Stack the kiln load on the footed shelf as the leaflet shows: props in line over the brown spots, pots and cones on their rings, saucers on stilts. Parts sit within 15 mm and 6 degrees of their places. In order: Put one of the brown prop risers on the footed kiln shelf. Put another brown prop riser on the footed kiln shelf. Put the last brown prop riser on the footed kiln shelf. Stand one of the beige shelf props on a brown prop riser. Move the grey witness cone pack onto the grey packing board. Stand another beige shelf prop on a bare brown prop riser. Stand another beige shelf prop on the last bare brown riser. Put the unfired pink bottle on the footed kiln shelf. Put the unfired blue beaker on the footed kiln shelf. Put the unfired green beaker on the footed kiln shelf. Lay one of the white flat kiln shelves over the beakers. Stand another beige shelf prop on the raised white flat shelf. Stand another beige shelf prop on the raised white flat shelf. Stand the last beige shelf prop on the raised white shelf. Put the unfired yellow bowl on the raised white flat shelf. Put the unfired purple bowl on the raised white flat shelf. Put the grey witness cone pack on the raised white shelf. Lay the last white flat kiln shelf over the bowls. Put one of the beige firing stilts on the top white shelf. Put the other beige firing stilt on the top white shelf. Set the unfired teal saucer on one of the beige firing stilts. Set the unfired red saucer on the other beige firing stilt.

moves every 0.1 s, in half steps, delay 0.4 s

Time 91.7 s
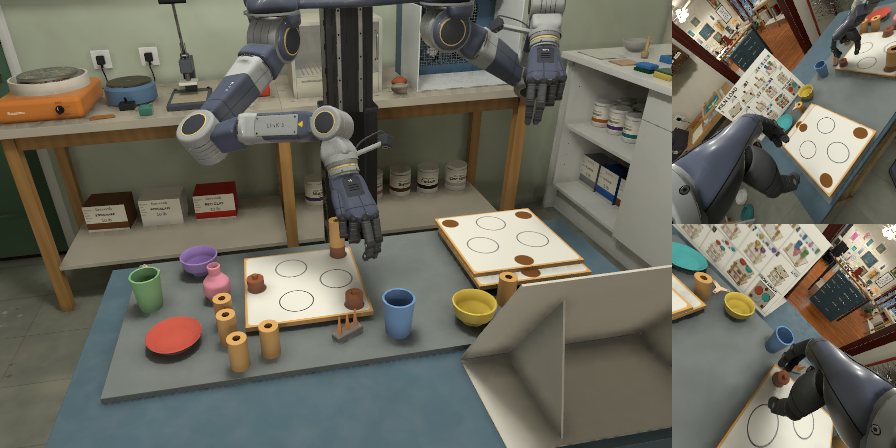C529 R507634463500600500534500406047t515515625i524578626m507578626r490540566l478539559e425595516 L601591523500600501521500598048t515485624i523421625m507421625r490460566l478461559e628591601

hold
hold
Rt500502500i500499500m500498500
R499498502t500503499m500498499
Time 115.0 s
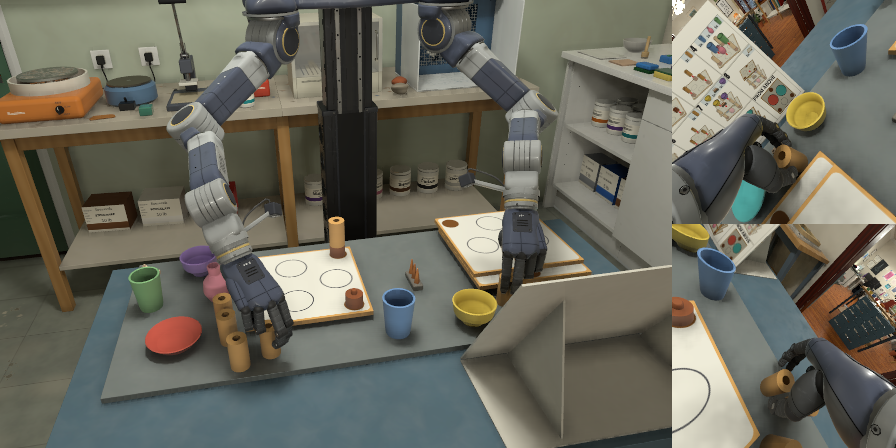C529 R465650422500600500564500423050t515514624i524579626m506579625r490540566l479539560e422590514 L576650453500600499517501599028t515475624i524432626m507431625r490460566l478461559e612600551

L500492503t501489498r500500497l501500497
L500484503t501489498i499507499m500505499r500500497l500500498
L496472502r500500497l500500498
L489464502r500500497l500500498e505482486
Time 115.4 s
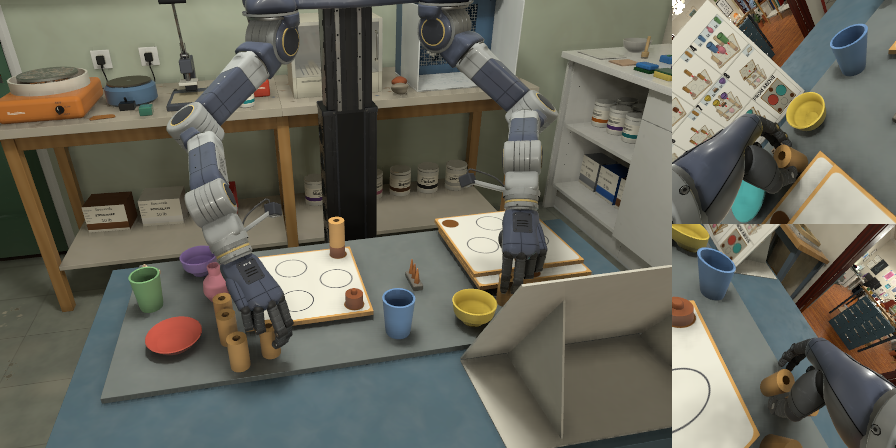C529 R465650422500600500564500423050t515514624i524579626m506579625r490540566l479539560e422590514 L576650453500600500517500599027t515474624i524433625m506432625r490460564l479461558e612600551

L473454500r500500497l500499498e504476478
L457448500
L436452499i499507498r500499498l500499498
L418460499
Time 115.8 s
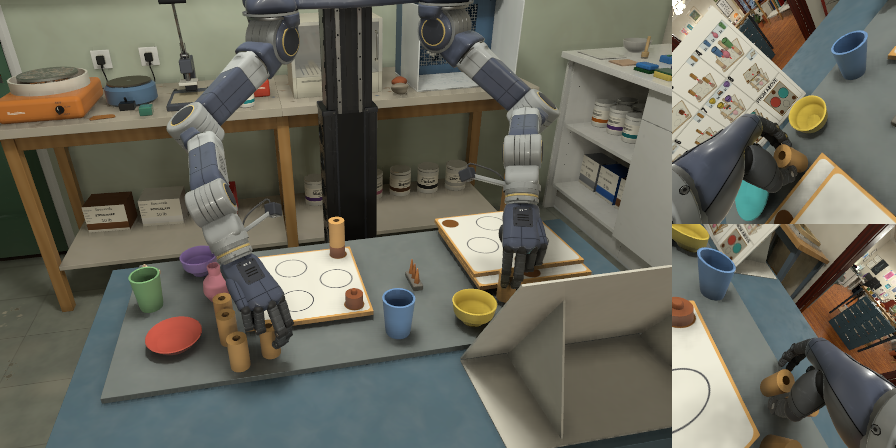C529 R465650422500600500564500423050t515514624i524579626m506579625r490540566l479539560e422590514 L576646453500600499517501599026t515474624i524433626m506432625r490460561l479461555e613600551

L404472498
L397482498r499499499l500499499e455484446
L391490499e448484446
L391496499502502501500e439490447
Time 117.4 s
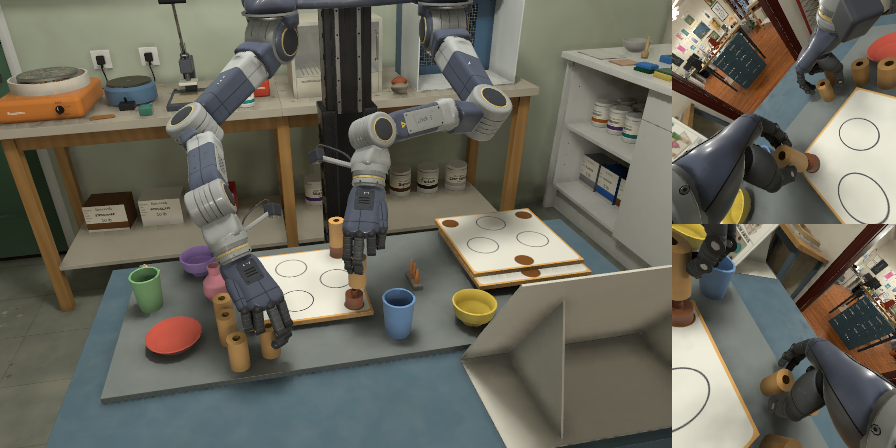C529 R465650422500600500564500423050t515514624i524579626m506579625r490540566l479539560e422590514 L503634449500600501518499598026t515474624i523433626m506433625r490458556l478458551e575588520

hold
hold
L503498502
hold
L503498502
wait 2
L500502503
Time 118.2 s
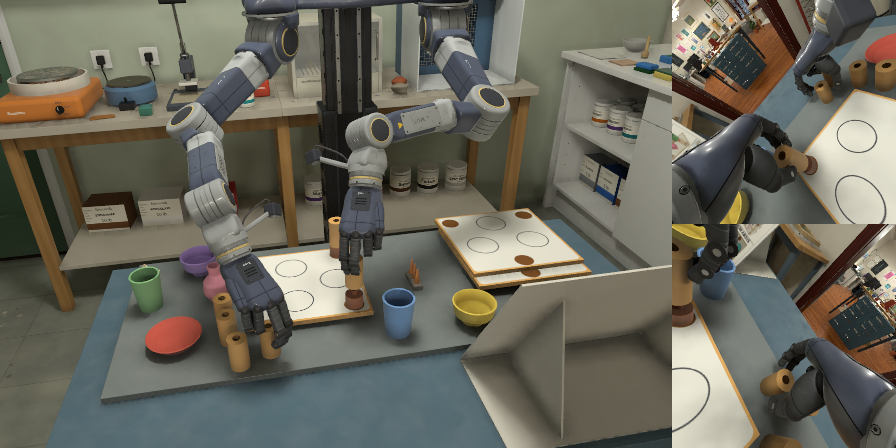C529 R465650422500600500564500423050t515514624i524579626m506579625r490540566l479539560e422590514 L503635449500600500518500598026t515474624i523433626m506433625r490458556l478458551e574588520

L500508503
L502516501498500499500
L502522501
L500520503
L500512503
hold
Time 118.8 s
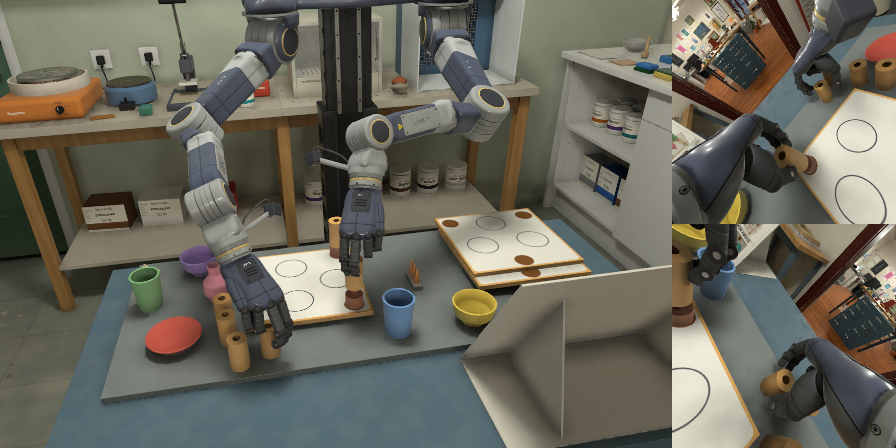C529 R465650422500600500564500423050t515514624i524579626m506579625r490540566l479539560e422590514 L502636449500600500518500598026t515474624i523433626m506433625r490458556l478458551e573588520

hold
hold
R502500501t500504500i500495500m500496500 Lt501491498i499505499m500503499
R502502501t500512500i500488500m500488500 L503500502t500497500i500502500m500501500
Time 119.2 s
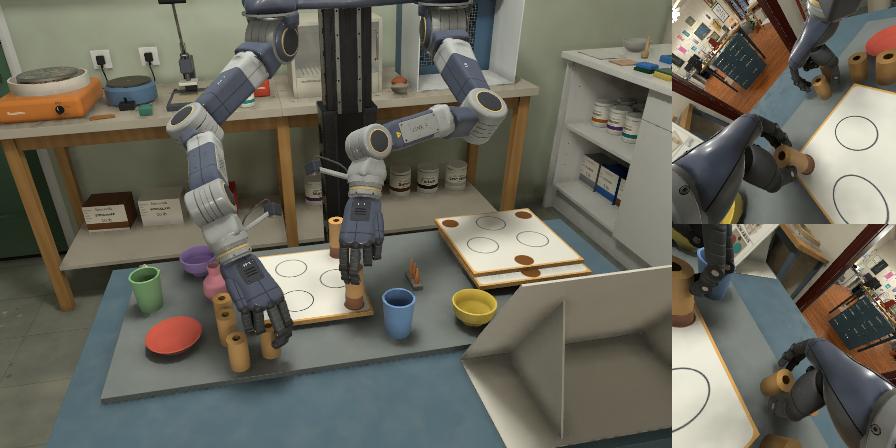C529 R465650422500600500564500423050t515514624i524579626m506579625r490540566l479539560e422590514 L502640449500600500518500598026t515474624i523433625m506433625r490458556l478458551e573590521

Rt500512500i500487500m500488500 Lt500501500i500499500m500499500
Rt500511500i500488500m500488500 Lt500502500i500498500m500498500
Rt500509500m500494500 L503494502t500503500i500497500m500496500
Rt500502499i499498499m500499499 L506488502t500504500i500496500m500495500
Rt501508497i499497498m500497497r500501498l500501498 L517482500t500511500i500488500m500488500r500500503l501502502
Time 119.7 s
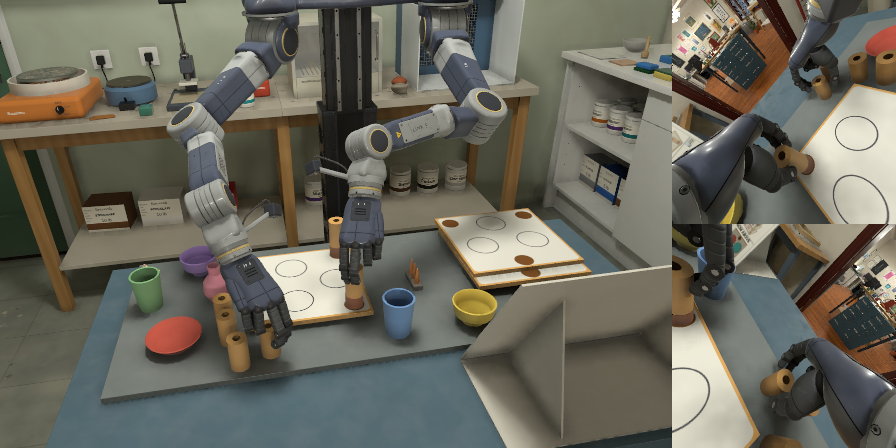C529 R465650422500600500564500423040t515519625i524574626m506575626r490540566l479539560e422590514 L502640449500600500518500598027t515475624i523433626m506433625r490458556l478458551e573590521

R499498504t501513496i498494498m500495497r500500497l501500497 L531482496t500518500i500481500m500482500r500501504l501503503
R502492504i499494498r500500497l501500497 L549482491i500484500m500485500r500500505l500502505
R502484507t501513497i499493498m500493498r500500497l501501497 L564482488r500500504e541494506
R500474517r500500497l501500498 L576486485r500500504l500500503e548494509
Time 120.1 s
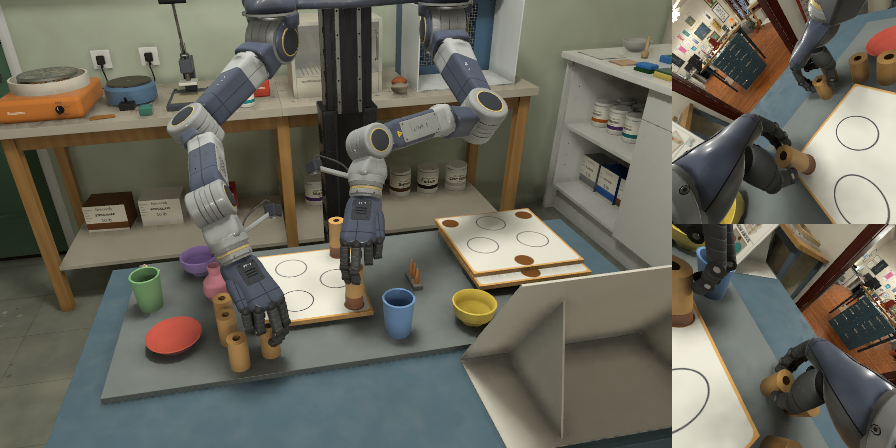C529 R465650422500600500564500423027t515524625i525566626m506567626r490540566l479539560e422590514 L503639449500600500518500598034t515478624i524430626m506429625r490458556l478458551e573590521

R494468531r500500497l500500498e470490517 L582490484r500500502e548498513
R489462549m500494498r500500497l500500498 L574494488r500500502l501500502e539502514
R483460567 L559496491e529500512
R479462584r500501497l500501498 L542496494r500501501l500500502
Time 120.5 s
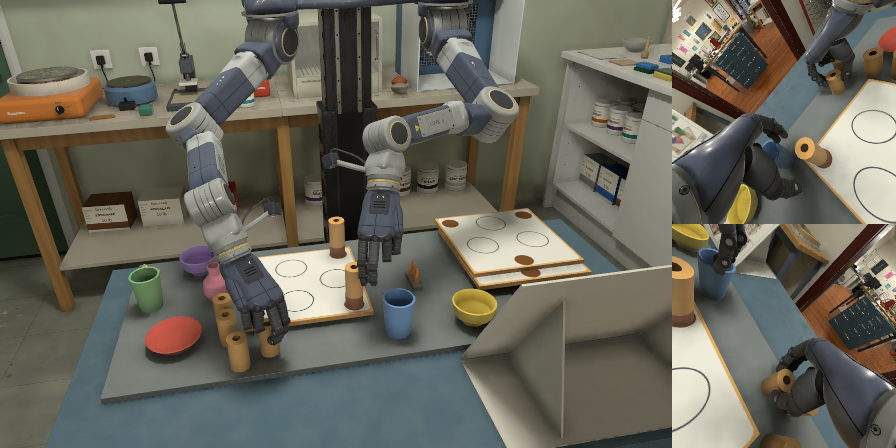C529 R465649423500600500564500423026t515525624i524566625m506567625r490540562l479539556e421590515 L513635447500600500518500598069t515495624i524411626m506411625r490458561l478461556e580589522

R477464595 L527498498r500501501
R476472599e454510578 L513500500l500500501
R475478596r499501499l500501499e461506576 Lr500501501
R479484584
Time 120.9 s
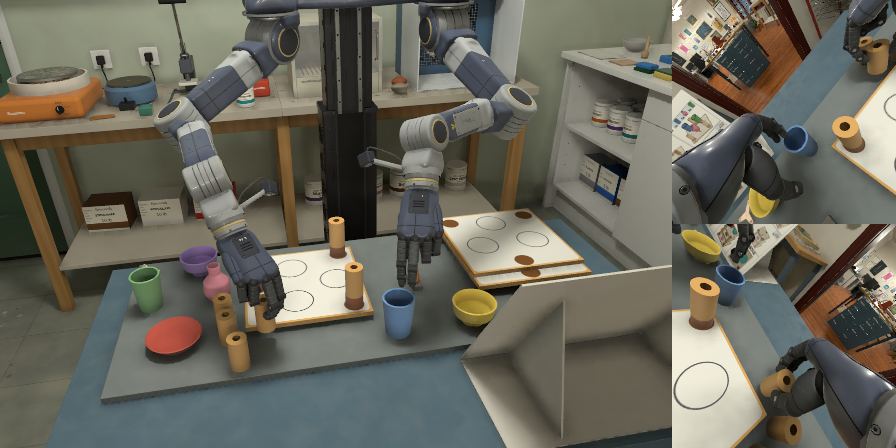C529 R462642432500600499564500423026t515525624i524566625m506567625r490540559l479540554e412589522 L528634443500600500518500598070t515496624i524411626m506411625r490458564l479461558e590589525

R484490568 L502498501
R491496548r500502499
R496498529
R499498514
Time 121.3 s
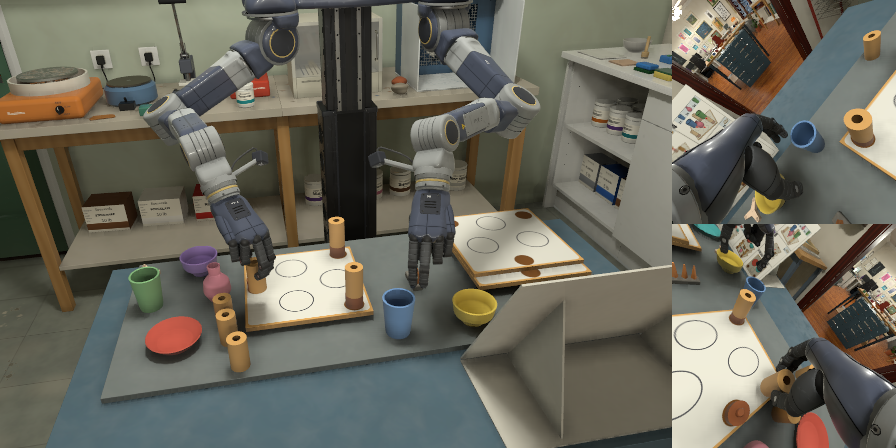C529 R456636453500600499564499423026t515525624i524566625m506567625r490541557l479541552e401591540 L532634443500600500518500598070t515496624i524411626m506411625r490459565l478461560e591589526

hold
hold
hold
R500502503
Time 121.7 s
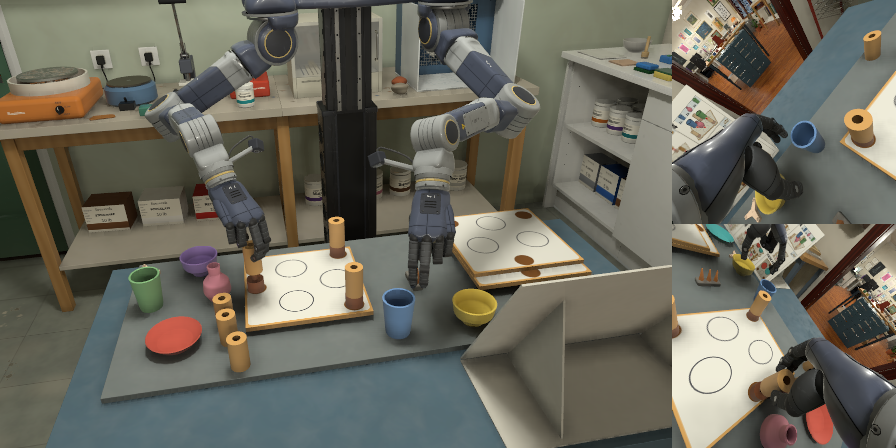C529 R454635464500600499564499423026t515525624i524566625m506567625r490543556l478542551e398593551 L532634443500600500518500598070t515496624i524411626m506411625r490460566l479461560e591589526

R499508504502500501500
R501516506
R502520504
R500518503
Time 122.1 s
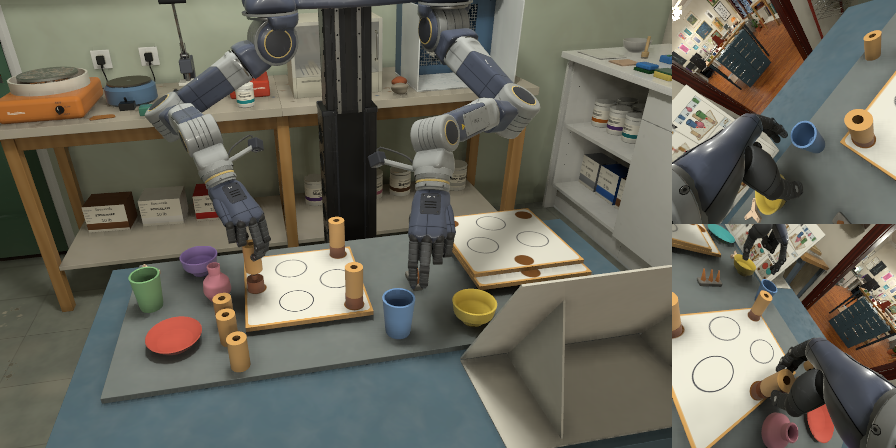C529 R454635464500600500564500423026t515525624i524566625m506567625r490543556l478542551e398593551 L532634443500600500518500598070t515496624i524411626m506411625r490460566l479461560e591589526

R500514503
R500514503
hold
hold
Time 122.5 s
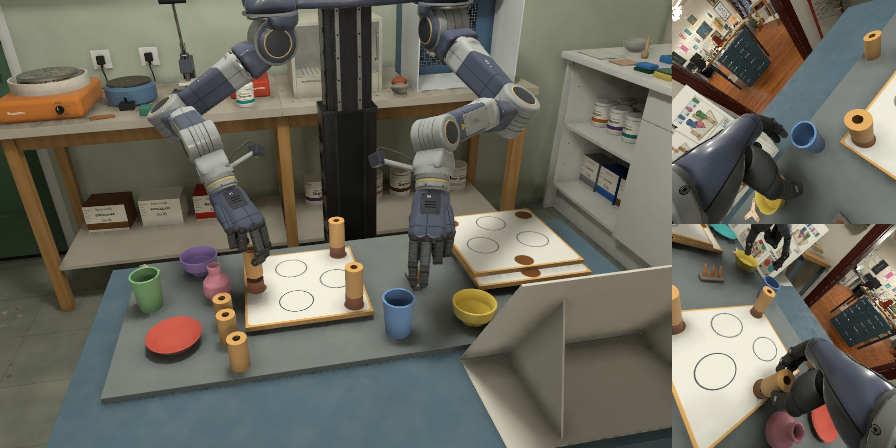C529 R454638465500600500564500423026t515525624i524565625m506567625r490543556l478542551e399595551 L532634443500600500518500598070t515496624i524411626m506411625r490460566l479461560e591589526

R497510500
Rt500510498i499496500m500496500
R499508502t500503500i500499500m500499500
R500500500t500499500i500500499m500500499
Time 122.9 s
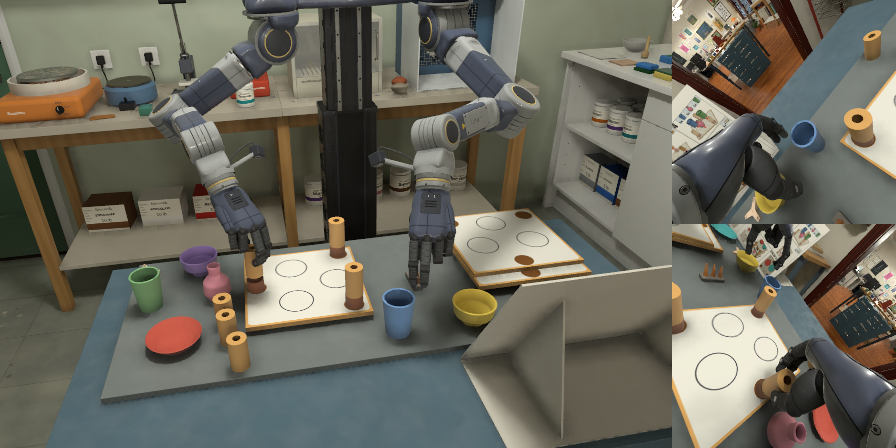C529 R454639465500600500564500423025t515525624i524565625m506566624r490543556l478542551e399595552 L532634443500600500518500598070t515496624i524411626m506411625r490460566l479461560e591589526

R500494503t500498500i500502499m500501499
Rt500497500i500503500m500503500
R502490504t500496500i500505500m500504500e495490494
R502486501t500493500i500510500m500508500r500498504l500499502
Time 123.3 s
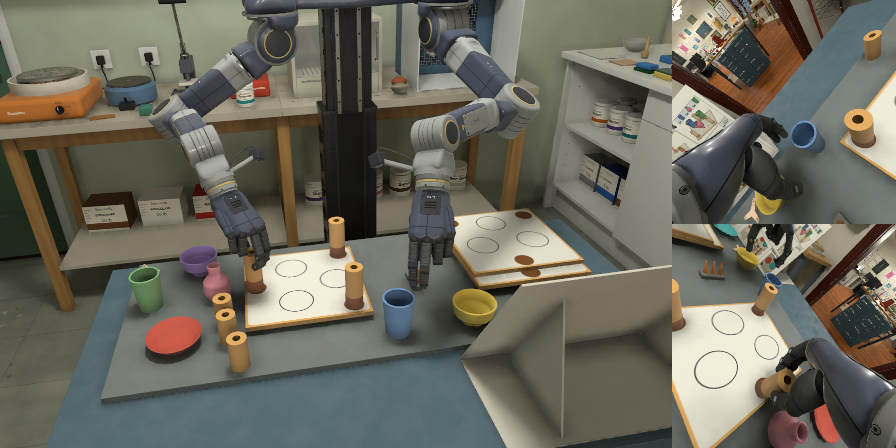C529 R453640465500600501564501423027t515524624i524566625m506567625r490543556l478542551e400596552 L532634442500600500518500598070t515496624i524411626m506411625r490460566l479461560e591589526

R502478501i500509500m500507500l500498505
R499470502r500498507l500499504
R490464503499502502500m500502501r500500504
R480464503499506502500r500500504l501500502
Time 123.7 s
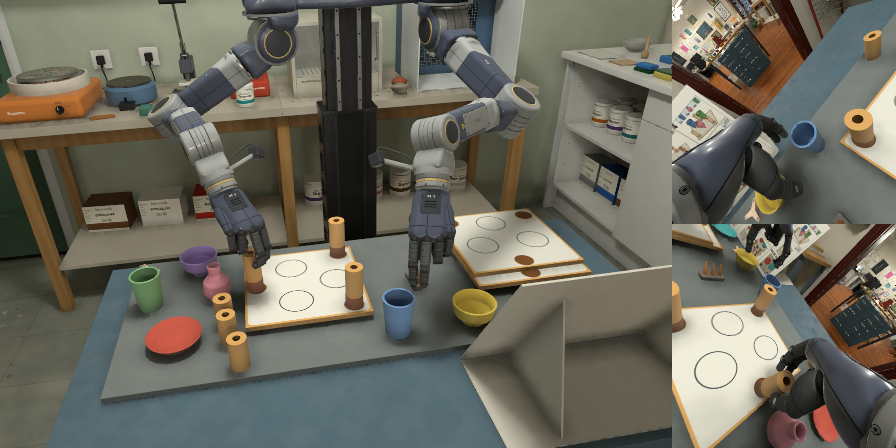C529 R453639465500600501564501423035t515520624i524570625m506571625r490543556l478542551e399595552 L532634443500600500518500598070t515496624i524411626m506411625r490460566l479461560e591589526

R467474500500510500500m500501500r500500502
R456488499500512500500r500500502l500500502
R448504499500512500500r500500502l500500502e494496518
R447516498500514500500
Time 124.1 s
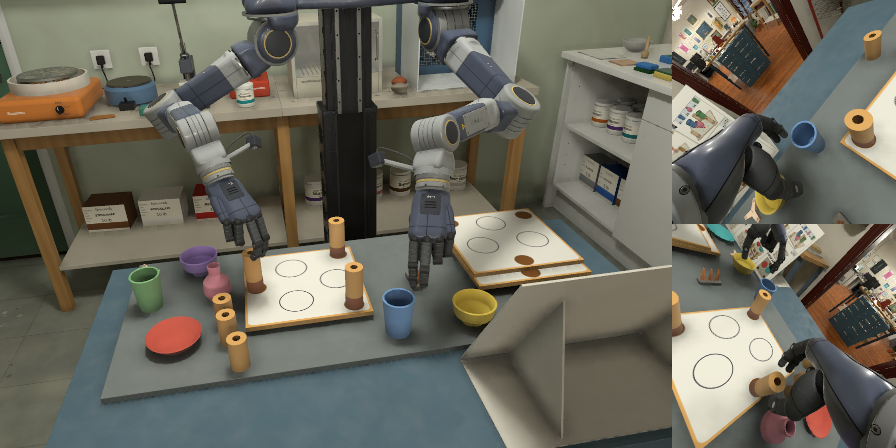C529 R452633465499600500563501422046t515516624i524577625m506577625r490541563l478540556e398592551 L532634443500600500518500598070t515496624i524411626m506411625r490460566l479461560e591589526

R456522499500512500500r500499501
R466524502500510500500l501499501
R479520502
R489512502499502502500
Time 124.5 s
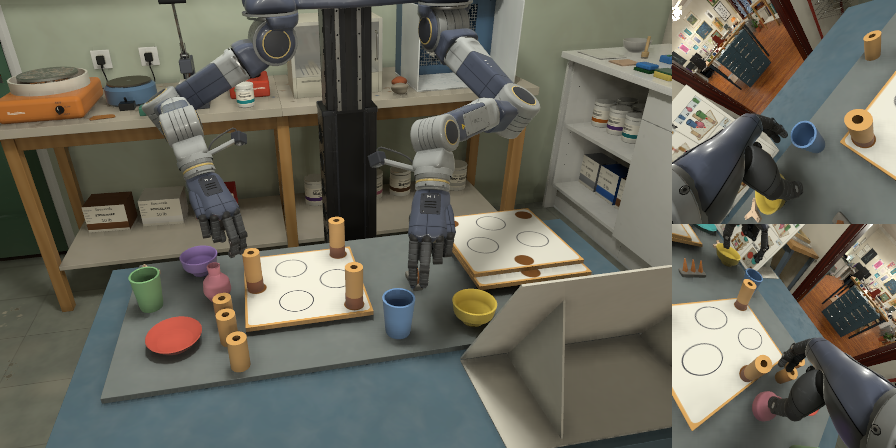C529 R441631464500600500556501417047t515515624i524577625m506578625r490541565l478540558e396591555 L532634443500600500518500598070t515496624i524411626m506411625r490460566l479461560e591589526

R496506502500502500500
hold
hold
hold
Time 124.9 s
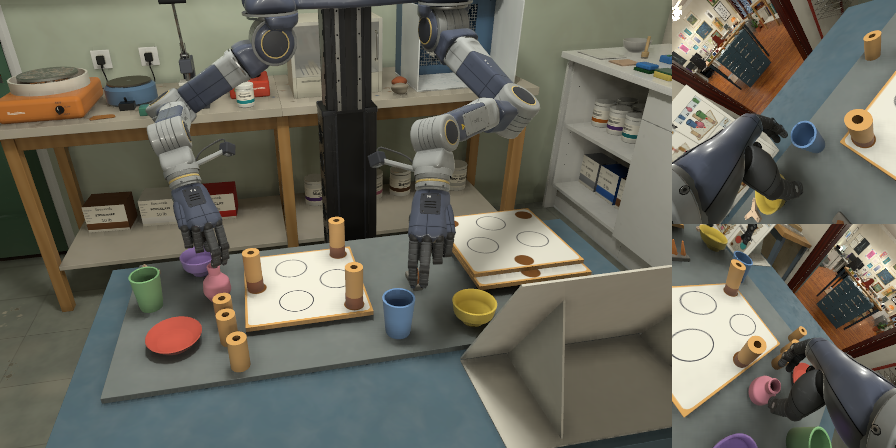C529 R434636464500600500551501414047t515515624i524577625m506578625r490540566l479539560e396593558 L532634443500600500518500598070t515496624i524411626m506411625r490460566l479461560e591589526

hold
hold
R503496502
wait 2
R502498501
hold
Rt500504500i499497500m500497500
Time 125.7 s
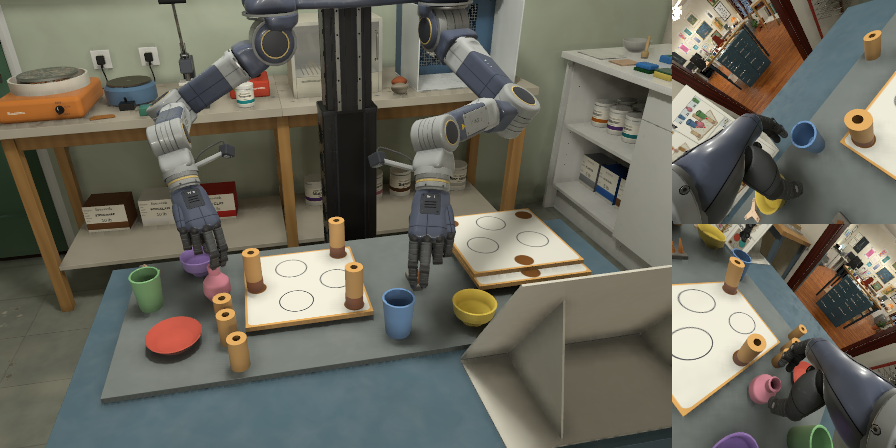C529 R434637464500600501550501413047t515515624i524577625m506578625r490540566l479539560e397594559 L532634443500600500518500598070t515496624i524411626m506411625r490460566l479461560e591589526

R500504503i499499501m500498500
R502512504i500498500m500497500
R502524504t500504500
R500530503497500500500t500508498i500496499m500496499r500501498l500501498
R500526503t500499500i500499500m500499500r500501500l500501500
R500518503t500497500m500501500l500500501e503502500
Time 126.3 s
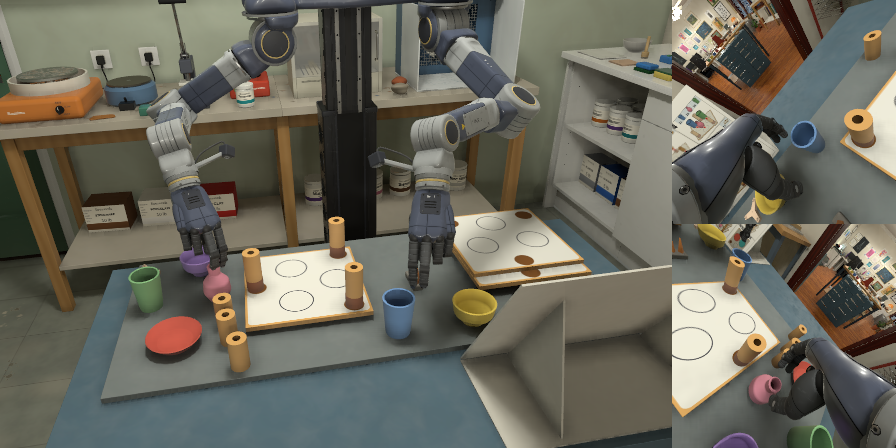C529 R434638464500600501550501413042t515518624i523576625m506576625r490540566l479539560e397594559 L532634443500600500518500598070t515496624i524411626m506411625r490460566l479461560e591589526

R500508503r500500501
hold
hold
hold
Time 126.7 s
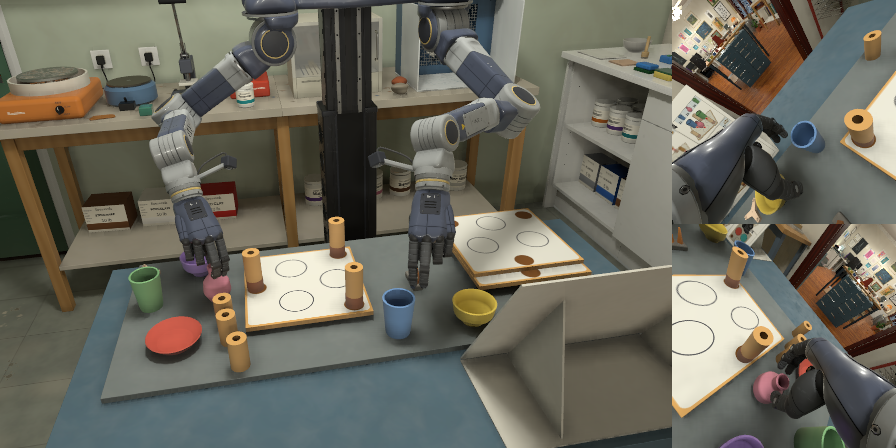C529 R434644464500600500550500413036t515522624i524574625m506573625r490541566l479540559e399597560 L532634443500600500518500598070t515496624i524411626m506411625r490460566l479461560e591589526

R502500501t500505500i500496500m500496500
R502502501
Ri500496500m500496500
Rt500504500i500496500m500496500
Ri500496500m500496500
Rt500503500i500496500m500496500
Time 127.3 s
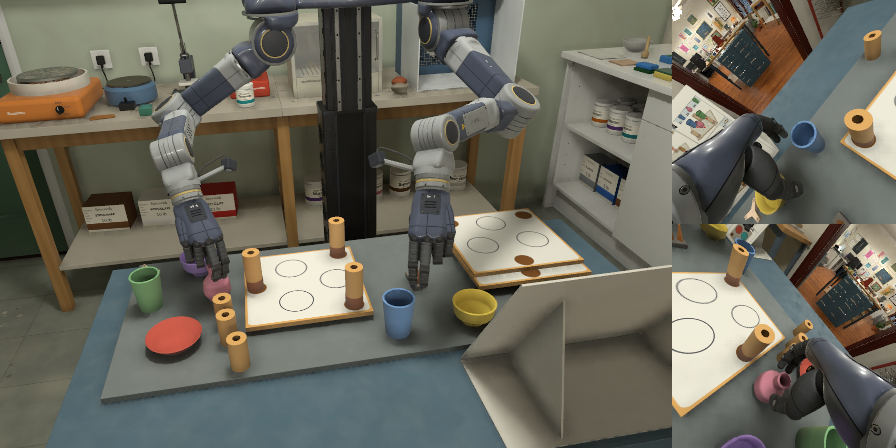C529 R434644464500600500550500413038t515520624i524573625m506574625r490541566l479539560e399597560 L532634443500600500518500598070t515496624i524411626m506411625r490460566l479461560e591589526

Rt500503500i500496500m500496500
Rt500504500i500496500m500496500
R502492504i500496500m500496500
R502486504t500504500i500496500m500496500
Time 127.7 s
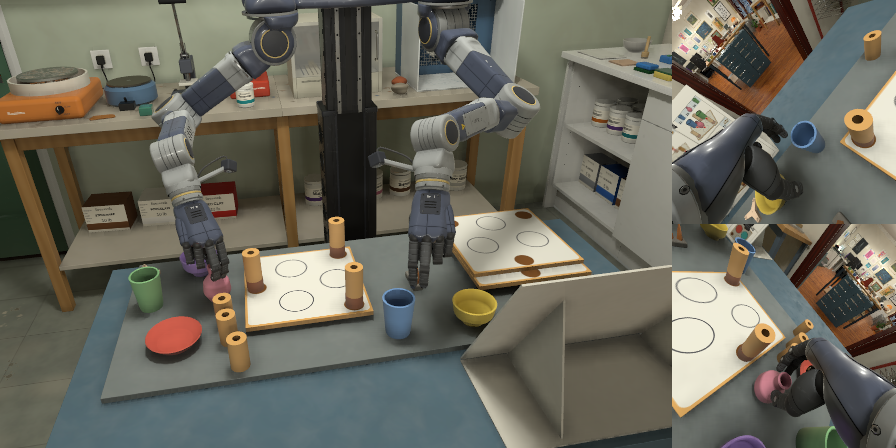C529 R434645464500600500550500413027t515526624i524568625m506568625r490541566l479539560e399597560 L532634443500600500518500598070t515496624i524411626m506411625r490460566l479461560e591589526

R502474501t500499500i500496500m500501500
R503462502
R508446503t500506499i499499500m500497499r500500499l500500499
R510434503t501512497i499498499m500494498r500500497l500500497
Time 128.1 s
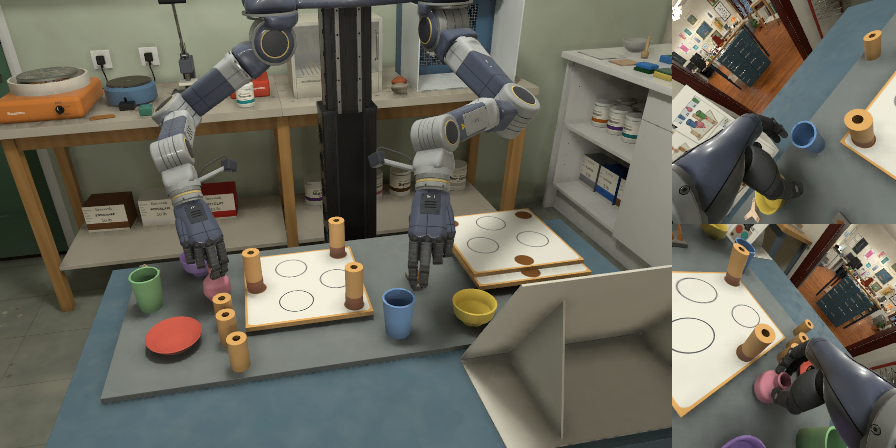C529 R434644464500600500550500413019t515529624i524563625m506564625r490541566l479539560e399597560 L532634443500600500518500598070t515496624i524411626m506411625r490460566l479461560e591589526

R515422504t501514496i499496498m500492498l501500497e480462480
R521414506t501510497i499495498r500500497e480454473
R532418507t499497502i501498501m500498502r500500502l500500502e485460474
R545428506m500499502e491466468
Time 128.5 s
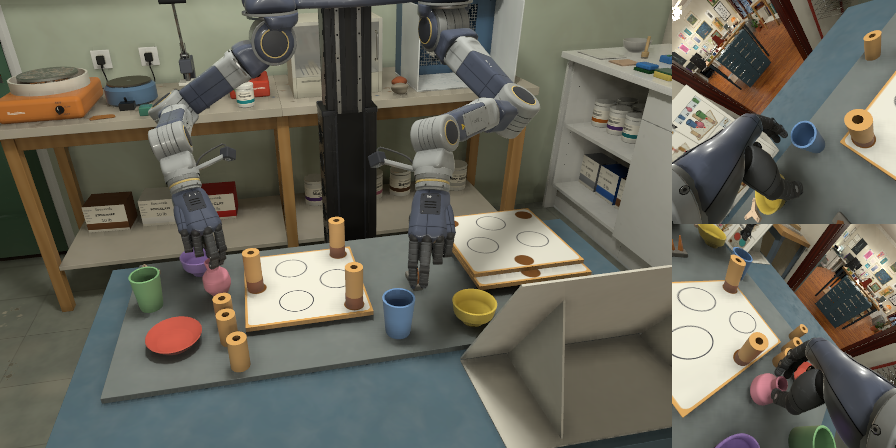C529 R434637464500600499550500413018t515529624i524560625m506564625r490541566l479539560e397594559 L532634443500600500518500598070t515496624i524411626m506411625r490460566l479461560e591589526

R558448509t499496503i501499502m500498502e498474463
R557468507t500502501i500496500m500495500
R531486506t500504501i500494500m500495500
R508496503t500505500m500496500
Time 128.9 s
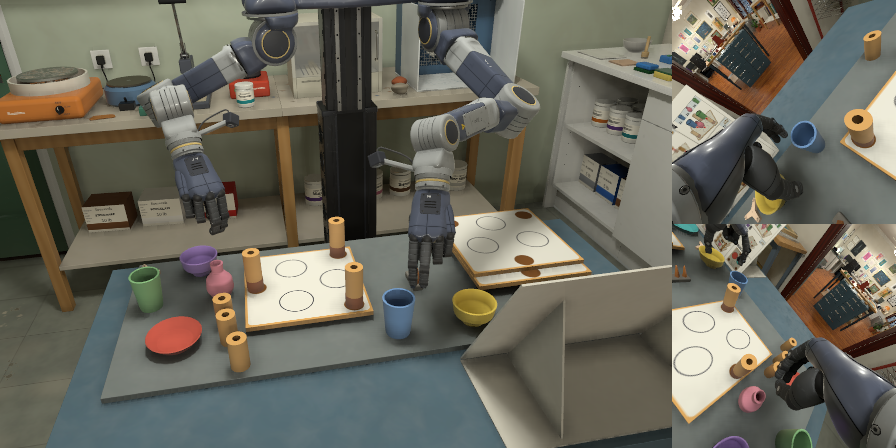C529 R439619464500600499550500413000t516541622i523555624m506557624r490540563l479539557e393585555 L532634443500600500518500598070t515496624i524411626m506411625r490460566l479461560e591589526

Rt500504500i500498500m500499500
R500498503t500507498i499496499m500496499
Rt501509497i498495498m500495498r500500498l500500498
R503498502t501510496m500494497r500500497l501500497
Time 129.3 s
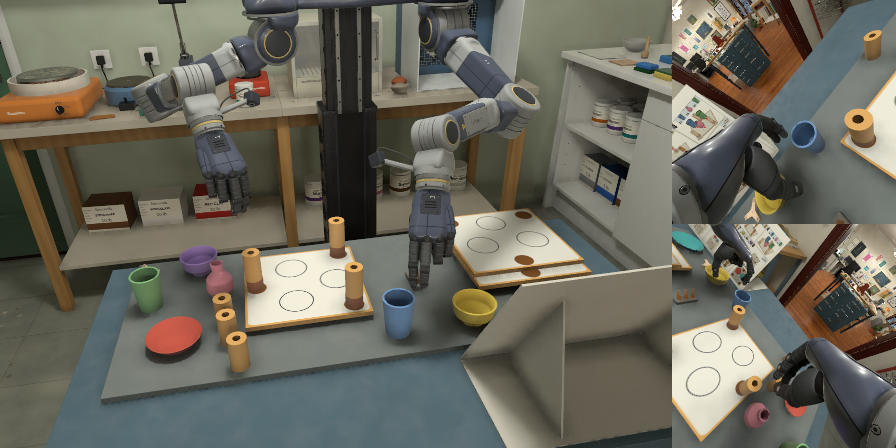C529 R449612465500600500550500413000t515538625i524553626m506553626r490541566l479539559e393582550 L532634443500600500518500598070t515496624i524411626m506411625r490460566l479461560e591589526

Rt500503499i499498499m500498499
Rm500499499r500500497l501501498
Ri500498499r500501498l500501499
hold
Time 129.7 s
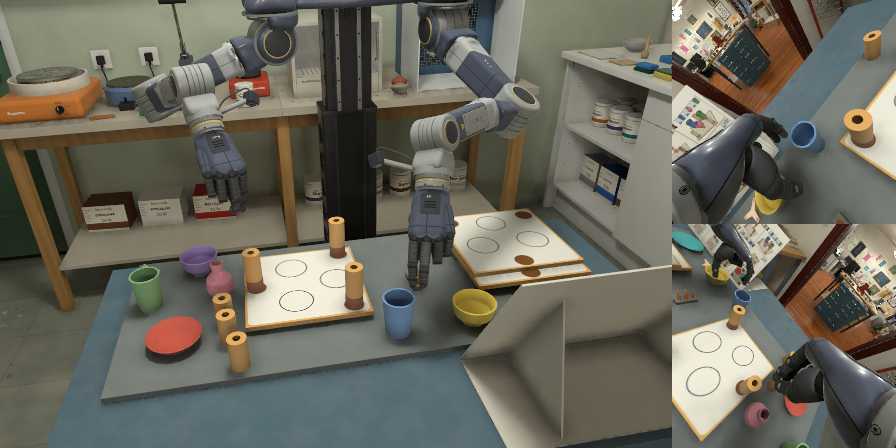C529 R449611466500600500550500413000t515542624i524550626m506550626r490541565l479539559e393582550 L532634443500600500518500598070t515496624i524411626m506411625r490460566l479461560e591589526

Rt500504499
hold
Rl500500499
hold
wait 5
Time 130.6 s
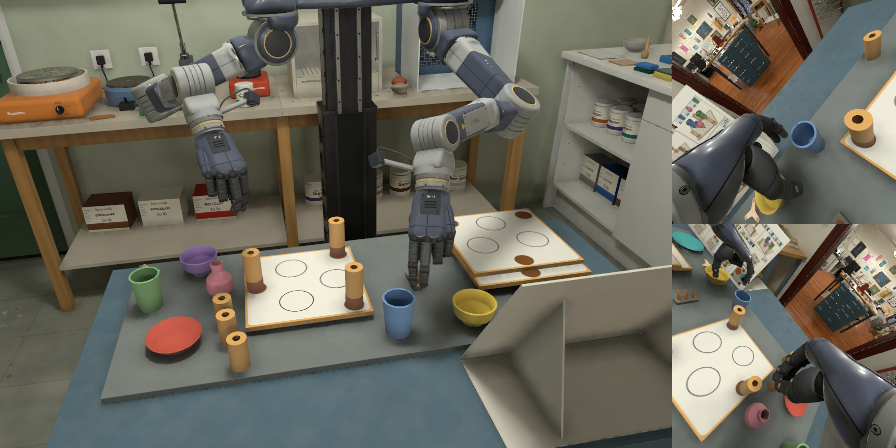C529 R449612466500600500550500413000t515542624i524550625m507551625r490541561l479540555e393582550 L532634443500600500518500598070t515496624i524411626m506411625r490460566l479461560e591589526

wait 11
R500496503t500498500i500503501m500503500r500500501l500500501
R498504503500502500500t500487500i501513501m500511500r500500502l500500502
R490516503500504500500t500481500i501521500m501521500l500500503
R483534502500508500500t500480500i500519500m499516500r499500502l500500502
R475550504500510500500i499513499m499513500r499500502l500500502
R465564504500512500500t500494500r500500502
R460572503499514502500e510532533
R465568504499514502500r500499501l501499501
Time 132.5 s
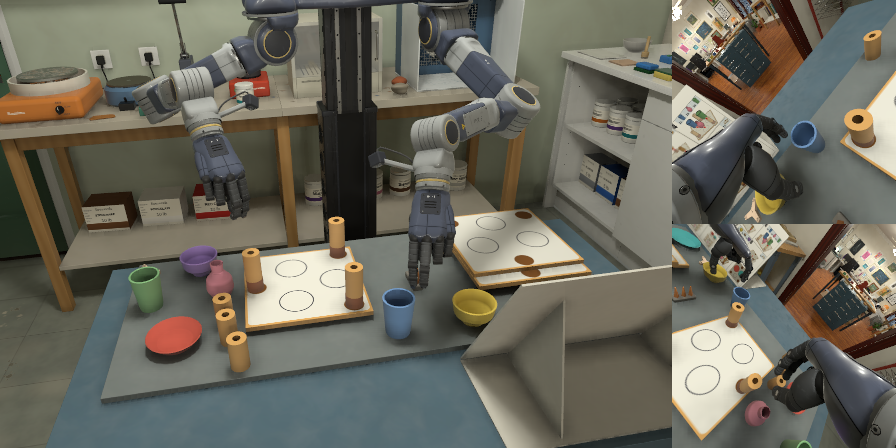C529 R447614465500600500548500412023t515528625i525566626m507566625r490541563l478540557e393583551 L532634443500600500518500598070t515496624i524411626m506411625r490460566l479461560e591589526

R470556503500512500500
R480538503500508500500r500499501
R488522503
R495510504499502502500
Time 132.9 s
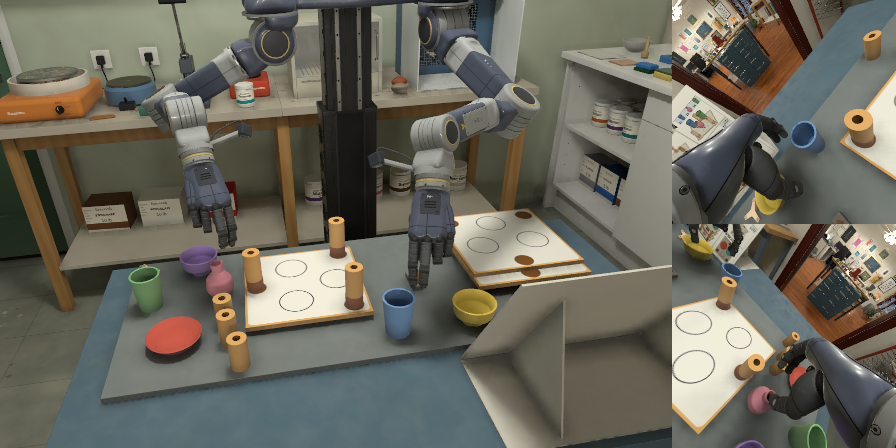C529 R439629466500600500539500408040t515519625i524575625m506574625r490541565l478540559e395590558 L532634443500600500518500598070t515496624i524411626m506411625r490460566l479461560e591589526

R500502503500502500500
hold
hold
R500504503
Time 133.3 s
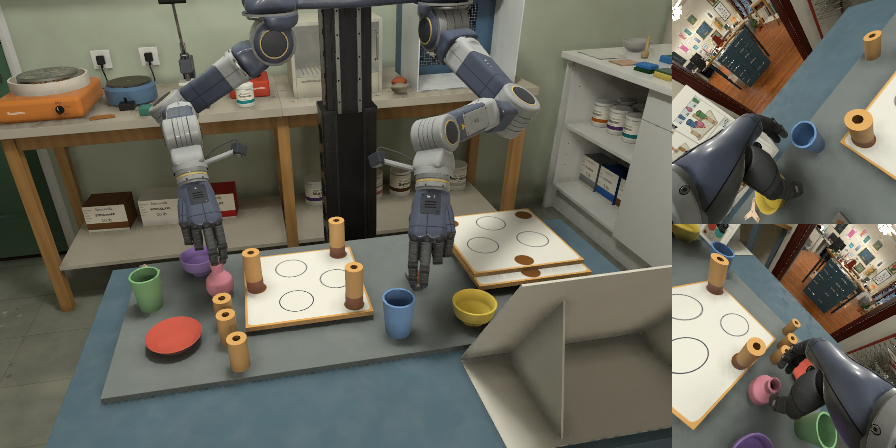C529 R435637466500600500535500406040t515519625i524575625m506574625r490540566l479539560e397595562 L532634443500600500518500598070t515496624i524411626m506411625r490460566l479461560e591589526

R502512504
R502522504
R502528504
R502524504
R502518504
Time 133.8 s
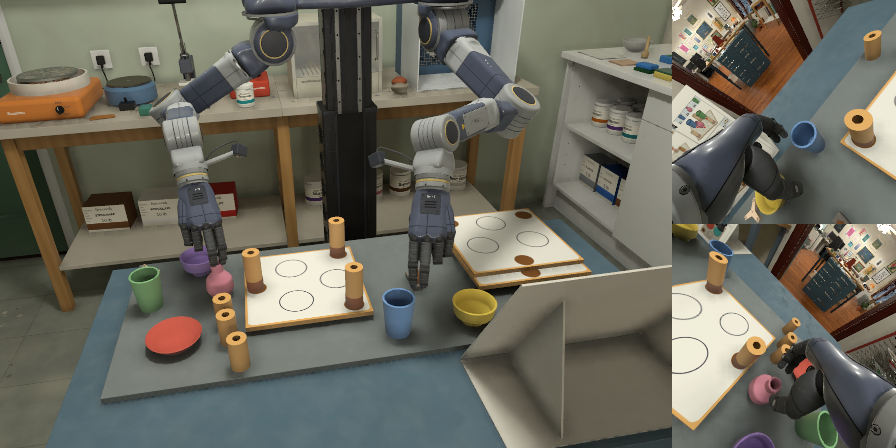C529 R435637466500600500534500406040t515519625i524575625m506574625r490540566l479539560e397595562 L532634443500600500518500598070t515496624i524411626m506411625r490460566l479461560e591589526

hold
hold
R502498501
hold
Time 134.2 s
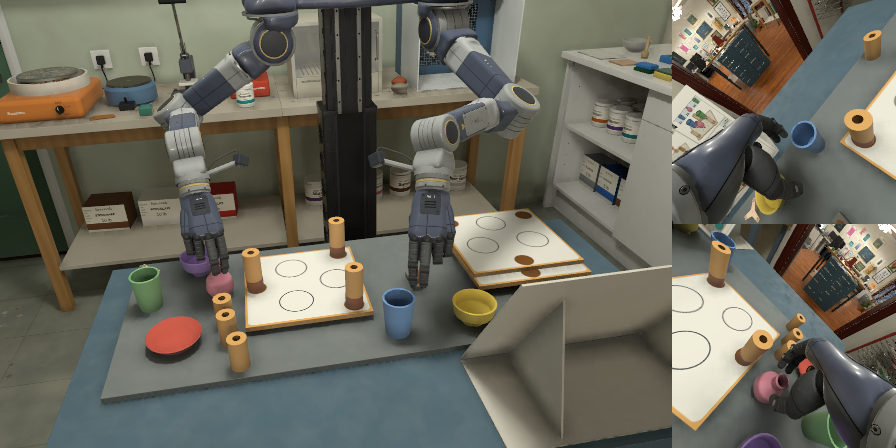C529 R435643466500600500534500406040t515519625i524575625m506574625r490540566l479539560e399598563 L532634443500600500518500598070t515496624i524411626m506411625r490460566l479461560e591589526

Rt500505500i500496500m500496500
R500500503t500506500i500495500m500495500
R500502503m500495500e497494498
Rt500505500i500495500m500495500
Rt500504500i500496500m500495500
Rt500505500i500495500m500495500
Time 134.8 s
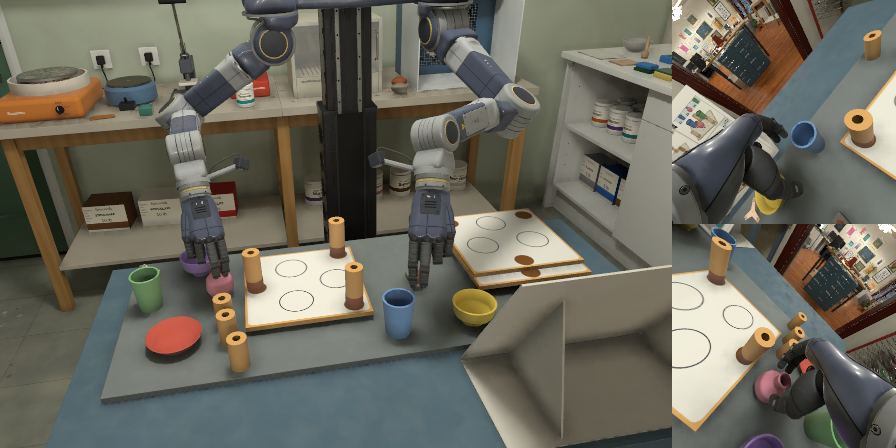C529 R435644466500600500534500406039t515520625i524574625m506574625r490540566l479539560e399598564 L532634443500600500518500598070t515496624i524411626m506411625r490460566l479461560e591589526

Rt500505500i500495500m500495500
Rt500505500i500495500m500495500
Rt499500500i500495500m501500500
R502492501i500495500m500500499
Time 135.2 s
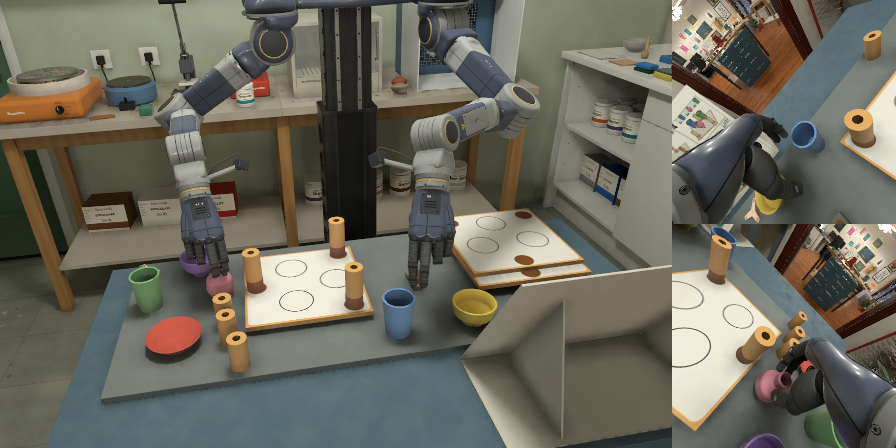C529 R435645466500600500534500406025t515527625i524567625m506567625r490540566l479539560e399598564 L532634443500600500518500598070t515496624i524411626m506411625r490460566l479461560e591589526

R502486501t500504499i500499500m500497499
R503476502t501510497i499499499m500495498r500500499l500500499
R505464504t502514496i499498498m500494498r500500497l500500497
R506446502t501512497i499496498l501500497
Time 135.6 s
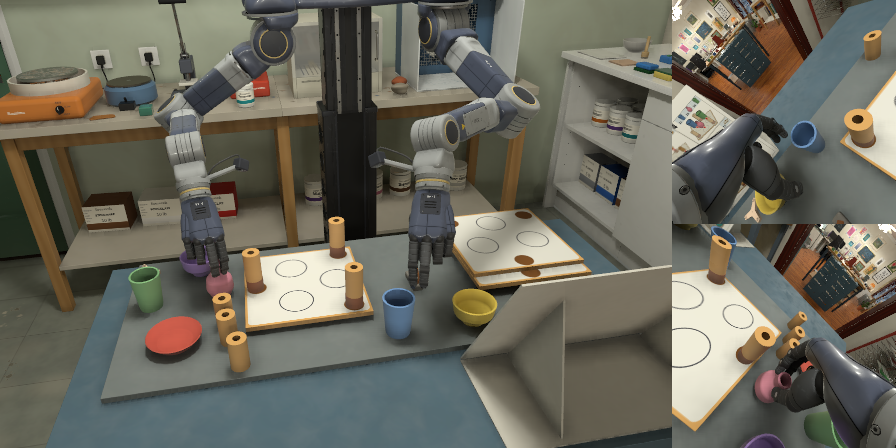C529 R435645466500600500534500406018t515529625i524562625m506564626r490540566l479539560e399598564 L532634443500600500518500598070t515496624i524411626m506411625r490460566l479461560e591589526

R508432503i499495498m500493497r500500497
R512422504t501512497i499494499r500500497l501501497
R518416503t501514496m499492497e480458473
R529418504r500500497l500500498e482454464
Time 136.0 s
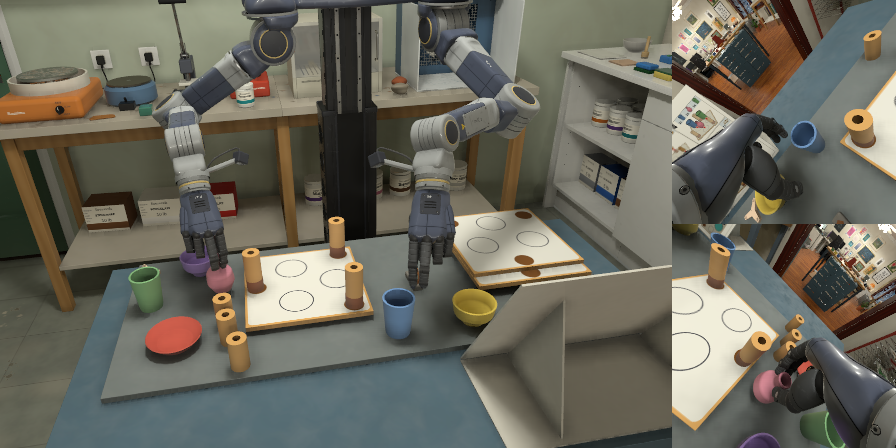C529 R435640466500600500534500406017t515531624i524562625m506564626r490540565l479539559e398596563 L532634443500600500518500598070t515496624i524411626m506411625r490460566l479461560e591589526

R541426506i499494498r500500497l500500498
R555444506l500500498
R568466506
R580492507r500501498l500501498
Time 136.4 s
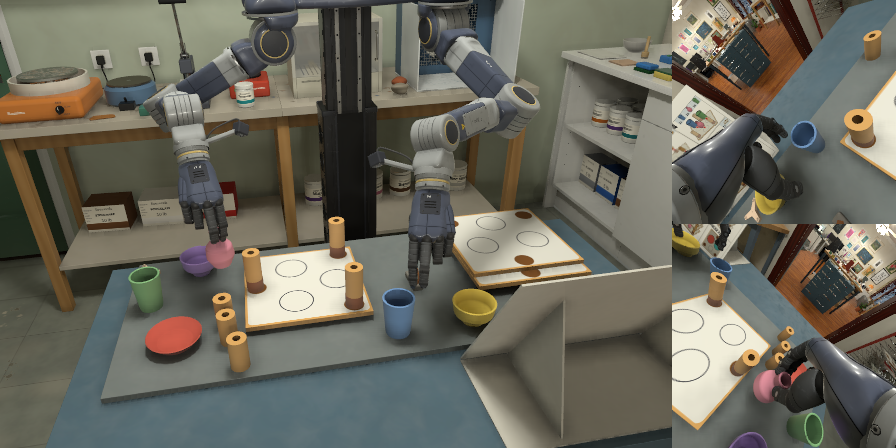C529 R437624466500600500534500406016t515531624i524561625m506563625r490540561l479540555e394589559 L532634443500600500518500598070t515496624i524411626m506411625r490460566l479461560e591589526

R588514509e518504449
R590534510e523512450
R590544510r499501499l500501499
R587552510
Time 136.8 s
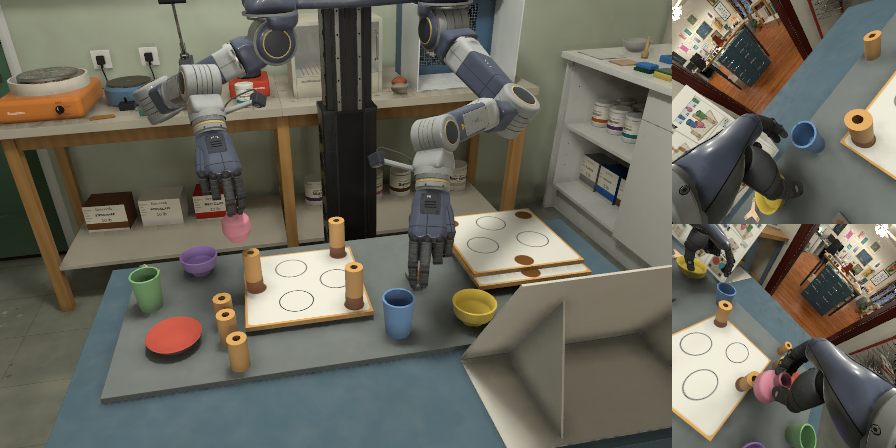C529 R449612467500600500534500406016t515531624i524561625m506563625r490540558l479540553e393583551 L532634443500600500518500598070t515496624i524411626m506411625r490460566l479461560e591589526

R586556509
R581556508r500502500
R574552508e545528464
R561544508e537522470
